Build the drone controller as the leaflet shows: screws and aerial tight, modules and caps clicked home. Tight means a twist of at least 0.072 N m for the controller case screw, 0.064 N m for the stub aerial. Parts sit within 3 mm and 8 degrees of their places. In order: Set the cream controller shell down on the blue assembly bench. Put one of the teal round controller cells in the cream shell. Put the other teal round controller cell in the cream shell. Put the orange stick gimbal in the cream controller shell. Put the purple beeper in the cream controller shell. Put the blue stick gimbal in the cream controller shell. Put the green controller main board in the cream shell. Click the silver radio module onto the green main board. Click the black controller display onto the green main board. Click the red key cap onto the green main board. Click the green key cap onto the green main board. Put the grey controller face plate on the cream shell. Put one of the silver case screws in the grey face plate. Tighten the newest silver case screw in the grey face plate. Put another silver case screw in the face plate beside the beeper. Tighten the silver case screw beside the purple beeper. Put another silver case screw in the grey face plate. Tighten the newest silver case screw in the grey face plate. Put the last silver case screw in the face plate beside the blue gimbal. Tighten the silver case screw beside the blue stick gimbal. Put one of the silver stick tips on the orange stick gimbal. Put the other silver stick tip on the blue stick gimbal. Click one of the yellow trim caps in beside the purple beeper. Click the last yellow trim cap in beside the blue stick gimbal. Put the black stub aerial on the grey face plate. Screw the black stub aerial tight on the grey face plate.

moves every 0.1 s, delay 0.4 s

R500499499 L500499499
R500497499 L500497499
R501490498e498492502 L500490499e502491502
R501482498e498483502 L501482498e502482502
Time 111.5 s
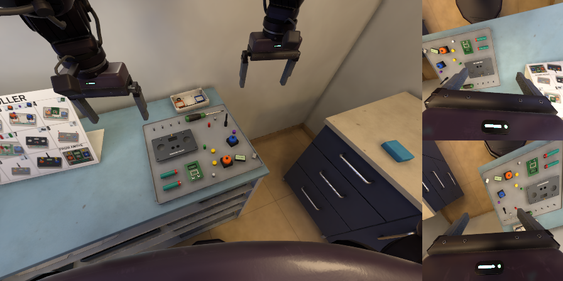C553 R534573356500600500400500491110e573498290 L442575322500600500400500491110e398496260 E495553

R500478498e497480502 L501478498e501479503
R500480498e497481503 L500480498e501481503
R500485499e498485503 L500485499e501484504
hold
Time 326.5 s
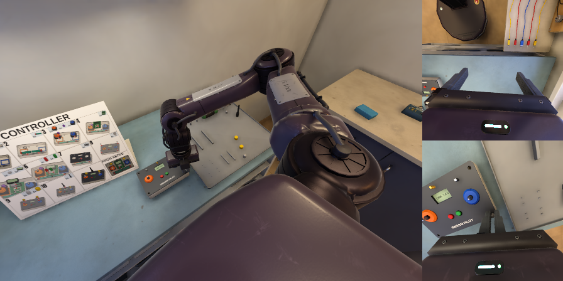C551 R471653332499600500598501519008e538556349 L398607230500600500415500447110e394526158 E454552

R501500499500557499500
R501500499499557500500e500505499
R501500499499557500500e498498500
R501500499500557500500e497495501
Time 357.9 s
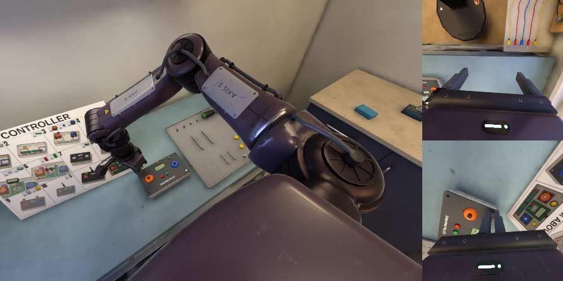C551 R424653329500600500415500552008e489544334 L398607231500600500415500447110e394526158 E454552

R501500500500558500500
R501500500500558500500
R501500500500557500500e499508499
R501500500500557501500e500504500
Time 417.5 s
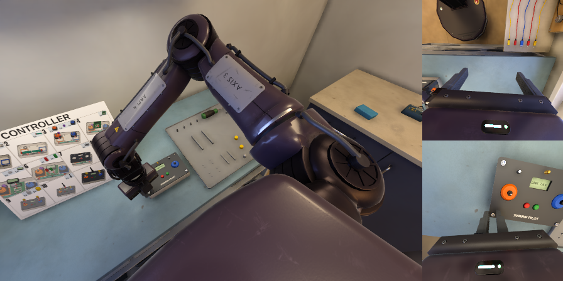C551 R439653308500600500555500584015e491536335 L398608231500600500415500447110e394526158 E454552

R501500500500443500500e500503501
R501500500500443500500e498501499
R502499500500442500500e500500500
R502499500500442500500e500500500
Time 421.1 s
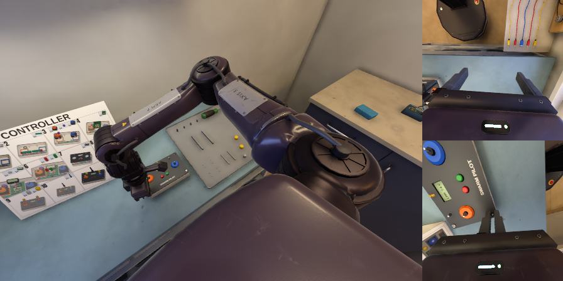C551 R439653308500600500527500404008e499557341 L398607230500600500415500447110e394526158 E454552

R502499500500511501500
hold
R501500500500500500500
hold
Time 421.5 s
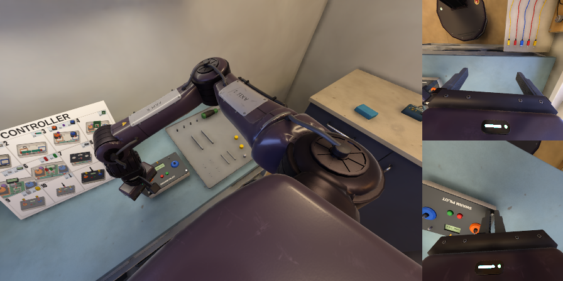C551 R439653308500600500449500414008e499558341 L398607231500600500415500447110e394526158 E454552

hold
R501499500500500500510
R501499500500500500507
hold
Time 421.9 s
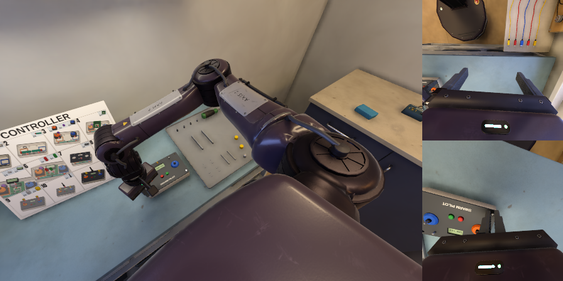C551 R439653308500600500445500416008e500559341 L398607231500600500415500447110e394526158 E454552

hold
R502500500500496500500
R502500500500475500500
R501499500500453500500e494488498
R501499500500444500500
R501499499500443500500
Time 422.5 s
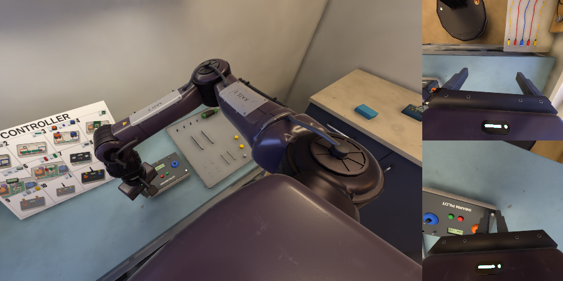C551 R439653308500600500445500416015e500559341 L398607231500600500415500447110e394526158 E454552

R502499499500442500500e494485498
R502498500500442501500
R501498500500442500500
R501499500500442500500e491484494
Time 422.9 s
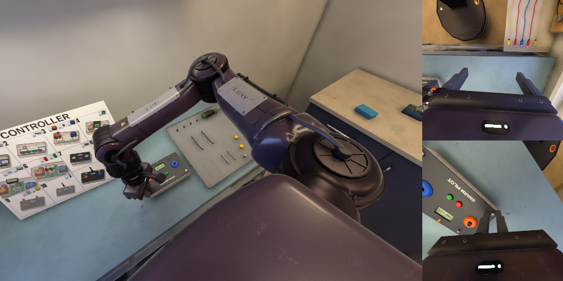C551 R439653308500600500502500400015e498555341 L398607230500600500415500447110e394526158 E454552

R501499500500443500500
R501499501500443500500
R502500500500442500500e494485494
R502499500500442500500
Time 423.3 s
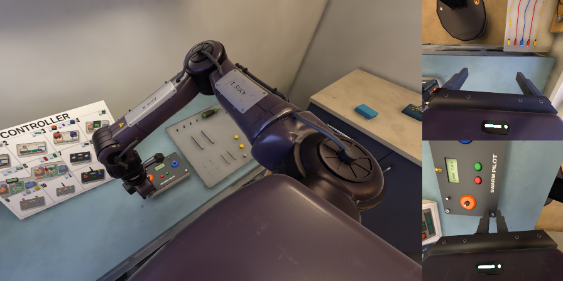C551 R439652308500600500579500438015e496548340 L398607231500600500415500447110e394525158 E454552

R502499499500443500500
R501499500500443500500
R501499500500442500500e494491494
R501499500500442500500e499498499
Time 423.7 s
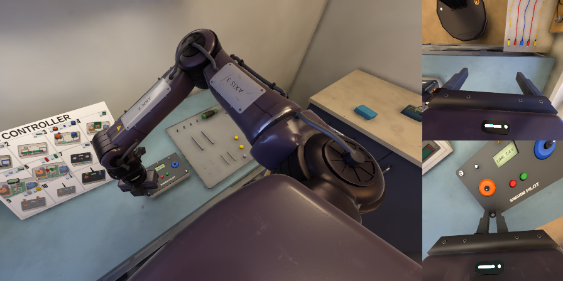C551 R439653308500600500598500522015e493541337 L398608230500600500415500447110e394526158 E454552

R502500500500443500500e500504501
R502500500500443500500e500503501
R501500500499442500500e501501501
R501500500499442500500e499499499
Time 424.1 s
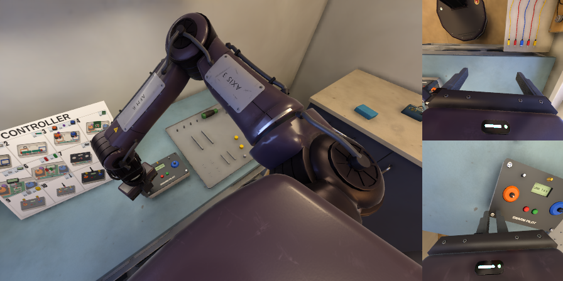C551 R439653308500600501544499590015e491536334 L398607231500600500415500447110e394526158 E454552

R501499500500443500500e498498498
R501499500501442500500e499502500
R502500500500442500500e500503501
R502500500500447500485e500500500
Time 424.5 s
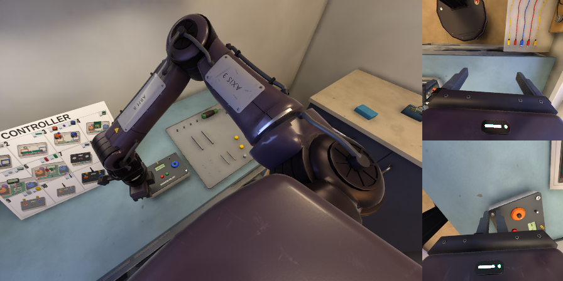C551 R439653308500600500458500591015e491536334 L398608231500600500415500447110e394526158 E454552

R501500500500467500500
R501499500
hold
R502499500500500500500
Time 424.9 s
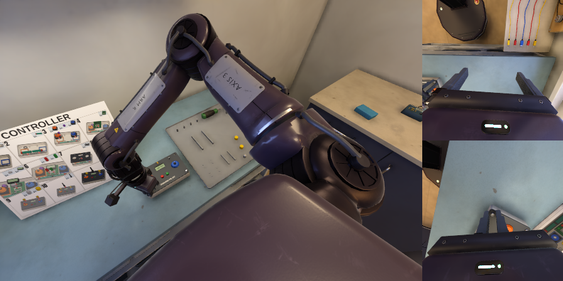C551 R439653308500600500403500525015e491536335 L398608231500600500415500447110e394526158 E454552

hold
R501500500500504500500
R501500500500525500500
R501500500500547501500
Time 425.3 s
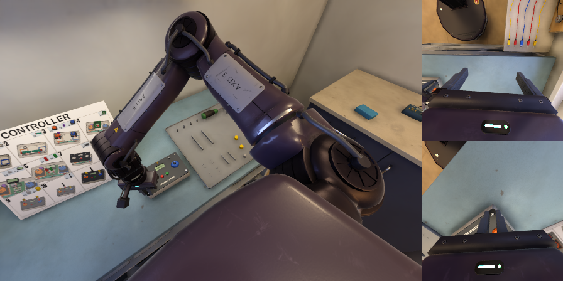C551 R439653308500600500400500496009e491535334 L398607231500600500415500447110e394526158 E454552

R501500500500555501500
R501500500500557501500
R501500500500558501500
R501500500500558500500
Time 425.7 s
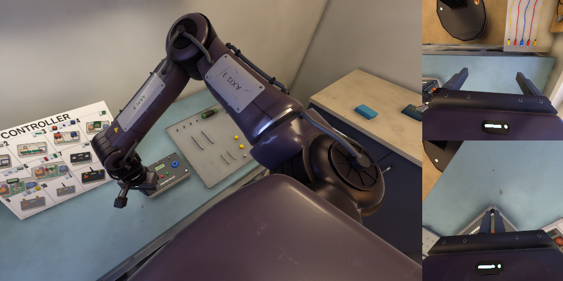C551 R439653308500600500401500513008e491537335 L398607231500600500415500447110e394526158 E454552

R501500500500558500500
R501500500500557501500
R501499500500557501500e504513503
R501499500500557501500
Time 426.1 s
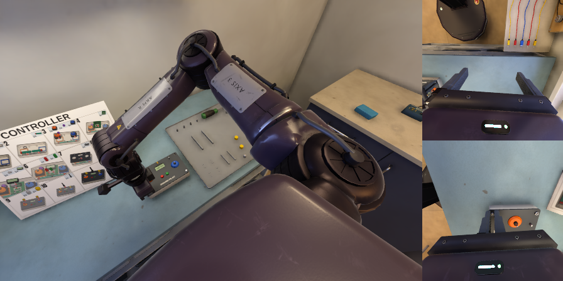C551 R439653308500600500446500584008e495544338 L398607231500600500415500447110e394526158 E454552

R501499500500557500500
R502499500500558500500
R502499500500558501500e503510501
R501499500500558501500e500501500
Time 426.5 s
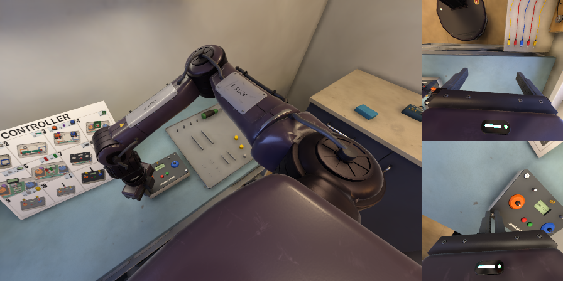C551 R439653308500600500531500595008e497552340 L398607231500600500415500447110e394526158 E454552

R501499500500557500500
R501499500500557500500e498499499
R502499500500558500500
R502499500500558500500e500499500
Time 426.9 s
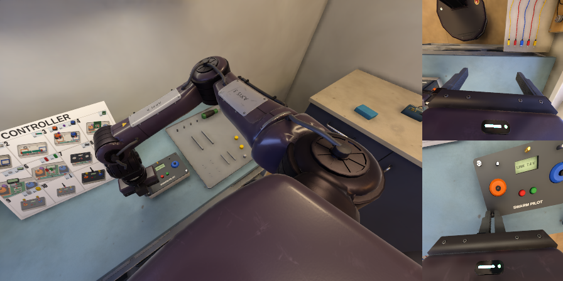C551 R439653308500600500593500536008e499557341 L398607230500600500415500447110e394526158 E454552

R502499500500558501500e500499500
R502499500500558501500e497496499
R502499499500558500500
R501499499500558500500e498501499
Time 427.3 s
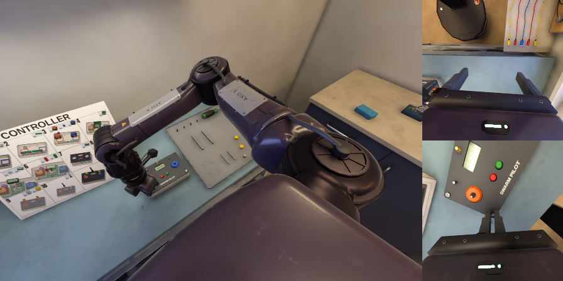C551 R439653308500600500587500450008e499558341 L398608230500600500415500447110e394526158 E454552

R501499499500558500500e498499499
R501499500500554500500
R501499500500533501500
R501499500500511501500
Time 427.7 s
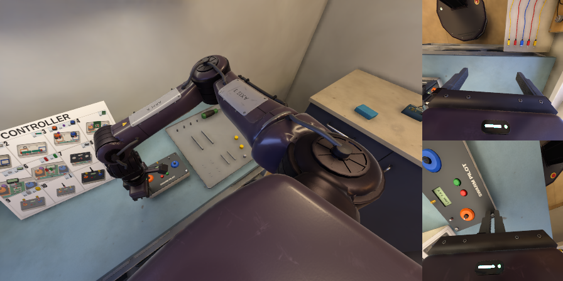C551 R439653308500600501517500401007e499557341 L398607230500600500415500447110e394526158 E454552

R502499500
hold
R502499500499501500510
R502499500499501500507
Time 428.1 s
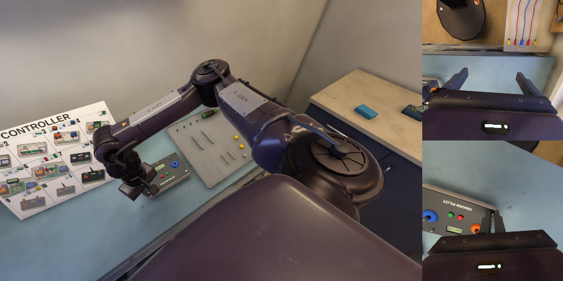C551 R439653308500600501447501415008e500559341 L398607230500600500415500447110e394526158 E454552

R502499500500500500500
hold
hold
hold
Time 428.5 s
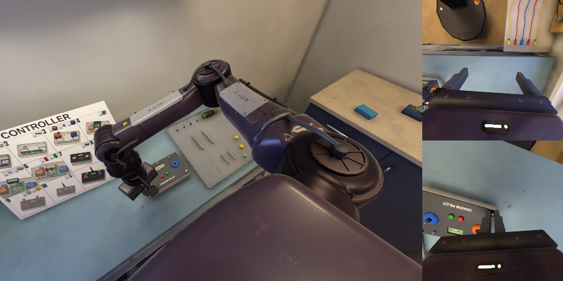C551 R439653308500600500445500416007e500559341 L398607230500600500415500447110e394526158 E454552

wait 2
R501490500
R503481503500499500500e501482502
R510482520500492500500e510473507
R516487539500485500506e524478512
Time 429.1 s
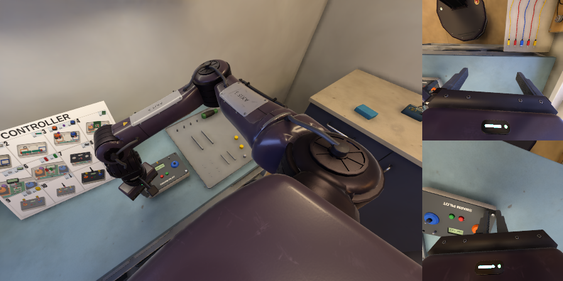C551 R439653308500600500446500416014e500559341 L398607231500600500415500447110e394526158 E454552

R521493551500481500500e531488512
R523498555500479500500e531492510
R522499555500478500500e529492508
R522499554500478500500e526492506
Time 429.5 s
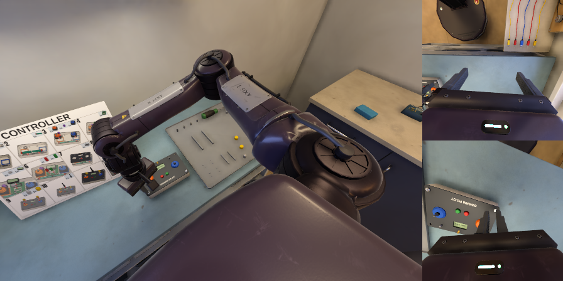C551 R441647312500600500450500413014e502552343 L398608231500600500415500447110e394526159 E454552

R522499554500479500500e522493504
R522500554501479500500e516494502
R522499554501478500500
R522499554500478500500
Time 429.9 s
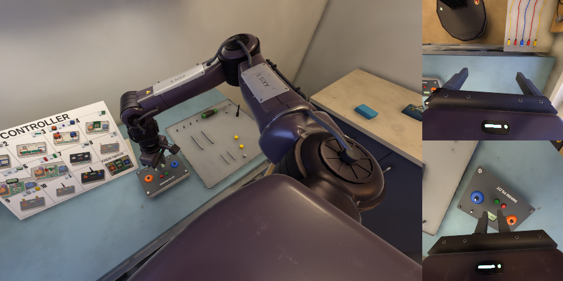C552 R449645335500600500479500402020e516547347 L398607230500600500415500447110e394526158 E454552

R522500554500479500500
R522499554501479500500
R522498554501478500500
R521499554501478500500e489508500
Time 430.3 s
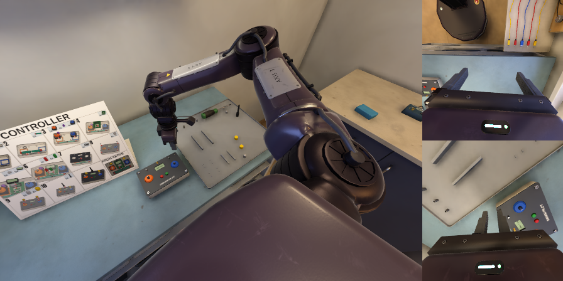C551 R459645360500600500512500401020e525544349 L398607230500600500415500447110e394526158 E454552

R521500554500478500500e480515500
R521502551500479500500
R517508541501484500500
R511515527501489500500e466529491
